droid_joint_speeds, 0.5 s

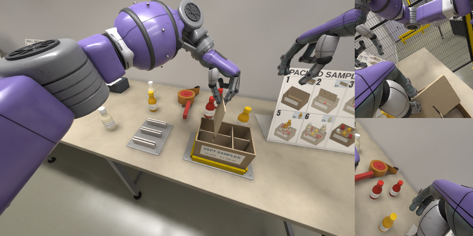R joints 113 77 -43 110 83 -97 30, 460 -369 293, 0 0 -100, 100 -3 0, 46, tips 15 16 124, 24 78 125, 6 77 125, -10 40 66. L joints 128 -5 -81 51 133 -83 -56, 468 -180 223, -16 -6 -98, 44 89 -13, 0, tips 16 -43 123, 21 -57 126, 4 -55 125, -10 -41 66. Torso joints 390. Base. Head -7 41. Camera 183 -11 418, 75 -10 -66, -13 -99 0

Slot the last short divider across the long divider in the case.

[0.01, 0.00, 0.00, -0.01, 0.00, -0.01, 0.00, 0.52, 0.000, 0.000, 0.000, 0.000, 0.000, 0.000, 0.000, 0.000, 0.000, 0.000, 0.000, 0.000, -0.03, -0.10, 0.01, -0.12, 0.00, -0.07, -0.10, 1.00, 0.000, 0.000, 0.000, 0.000, 0.000, 0.000, 0.000, 0.000, 0.000, 0.000, 0.000, 0.000, -0.003, 0.000, 0.000, 0.000, 0.00, 0.00]
